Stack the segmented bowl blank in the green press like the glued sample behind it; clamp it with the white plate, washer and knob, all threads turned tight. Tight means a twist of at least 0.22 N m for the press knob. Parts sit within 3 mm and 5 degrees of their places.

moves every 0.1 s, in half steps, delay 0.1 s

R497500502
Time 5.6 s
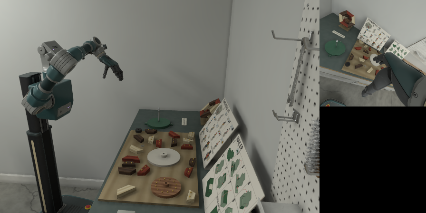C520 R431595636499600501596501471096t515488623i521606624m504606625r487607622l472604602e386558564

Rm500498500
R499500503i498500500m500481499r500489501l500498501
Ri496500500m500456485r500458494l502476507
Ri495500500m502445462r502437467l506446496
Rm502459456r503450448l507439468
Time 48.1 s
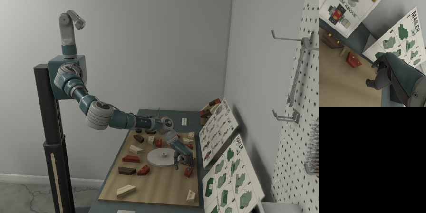C520 R530677512492596472597500474026t515518625i515575625m507543574r490540566l478539559e440600498

R525500400491502501500
R523506408493502500500
R520514419493500500500e517506516
R515522441494500501500
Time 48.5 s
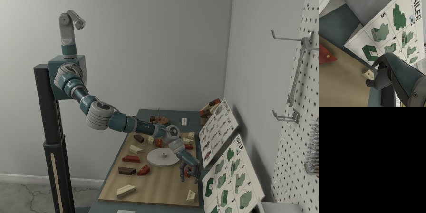C520 R536678491490594467596500473026t515518625i515575625m507543574r490540566l478539559e440600499

R508526467496502500500
R500522488
hold
R497498502
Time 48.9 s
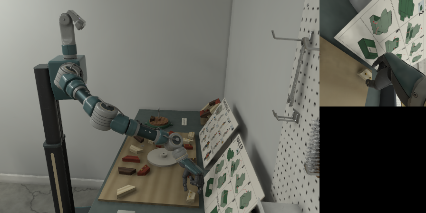C520 R538683483489593464596500472026t515518625i515575625m507543574r490540566l478539559e443602502

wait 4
R498496504
hold
hold
hold
R495512503t500507500i500495500
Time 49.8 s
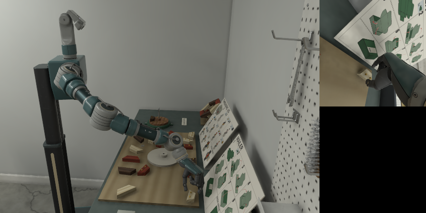C520 R538683484490593464596500472026t515518625i515575625m507543574r490540566l478539559e443602502

R493524504
R495526503i500494500
R495520503t500506500i500494500
R496512505t500506500i500494500
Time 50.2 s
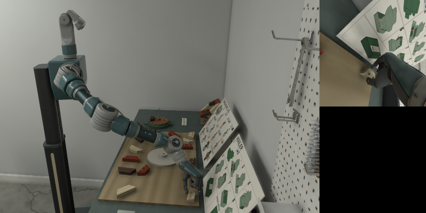C520 R537687484490593464596500472018t515524625i515570626m507543574r490540566l478539559e444605504

R497504502t500502499i500498499
Rt501507498i501493498r500500499
Rt502513496i502488496m500500497r500500497l501500498
R497500502t502517495i503484495
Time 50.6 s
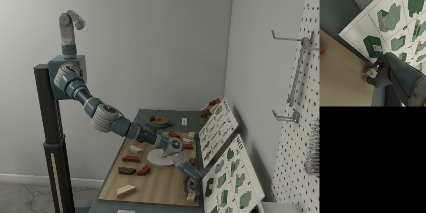C520 R537689484490593464596500472015t515526625i515568625m507543574r490540566l478539559e444606505

Ri502484496m500500497r500500497l501501497
Rm500500497r500500497
Rm500500497l501500497
R497490502498498501500m500500497r500500497l500500498
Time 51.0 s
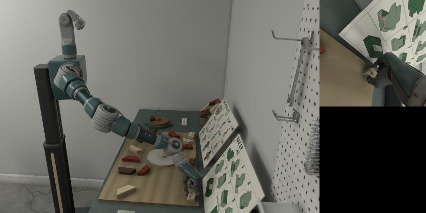C520 R537689484490593464596500472013t515528624i515567625m507544570r490540562l479540556e444606505

R498476504
R494458513500496500500t501515496m500500497r500500497l500500498
R488442531500492500500
R481446557500488500500m500500497r500501497l500501498
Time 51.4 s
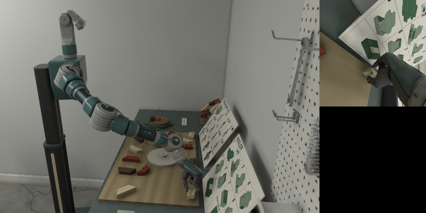C520 R537683486490593464597500475013t515528624i515567625m507544566r491540559l479539553e443603502

R476466583500486500500e486478481
R472484600500484500500
R471494605500484500500m500501499r499501499l500501499
R470496603500484500500
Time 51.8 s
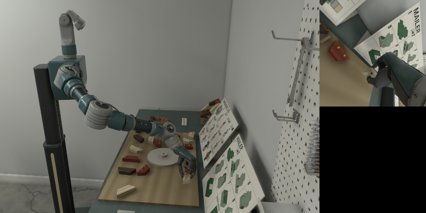C520 R532677504495593463599500486013t515527624i515567625m507544564r491541557l479541552e439599497

R469496602500482500500
R469496602500482500500e507504507
R468496604500482500500e512504511
R471496605500480500500e514506515
